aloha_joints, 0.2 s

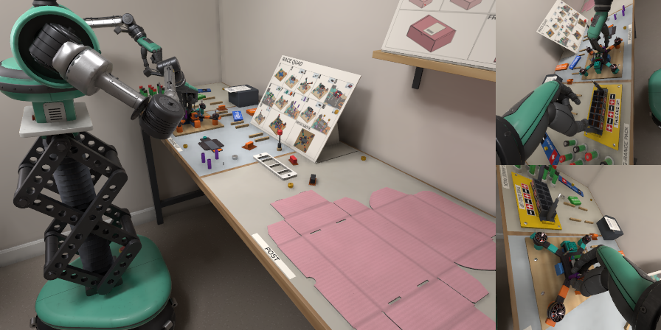R joints 51 30 -65 116 38 -73 28, 416 38 70, 2 -2 -100, 71 71 0, 7, tips 15 34 124, 24 57 125, 6 56 126, -10 42 58, -22 41 53. L joints 100 101 -94 118 112 -62 -39, 382 354 185, 0 0 -100, -63 77 0, 21, tips 15 -22 125, 15 -72 126, 6 -43 74, -10 -40 66, -22 -39 60. Torso joints 299. Base. Camera 41 -1194 494, 42 78 -47, 88 -47 -1
[1.754, 1.759, -1.642, 2.058, 1.959, -1.084, -0.674, 0.22, 0.015, -0.022, 0.125, 0.015, -0.072, 0.126, 0.006, -0.043, 0.074, -0.010, -0.040, 0.066, -0.022, -0.039, 0.060, 0.889, 0.519, -1.135, 2.023, 0.665, -1.276, 0.487, 0.07, 0.015, 0.034, 0.124, 0.024, 0.057, 0.125, 0.006, 0.056, 0.126, -0.010, 0.042, 0.058, -0.022, 0.041, 0.053, 0.299, 0.000, 0.000, 0.000]

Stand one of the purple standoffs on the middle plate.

[1.754, 1.759, -1.642, 2.058, 1.959, -1.084, -0.674, 0.22, 0.015, -0.021, 0.125, 0.015, -0.072, 0.125, 0.006, -0.044, 0.074, -0.010, -0.040, 0.066, -0.021, -0.039, 0.060, 0.889, 0.519, -1.135, 2.023, 0.665, -1.275, 0.487, 0.16, 0.015, 0.029, 0.124, 0.024, 0.063, 0.125, 0.006, 0.063, 0.126, -0.010, 0.042, 0.059, -0.021, 0.041, 0.053, 0.299, 0.000, 0.000, 0.000]
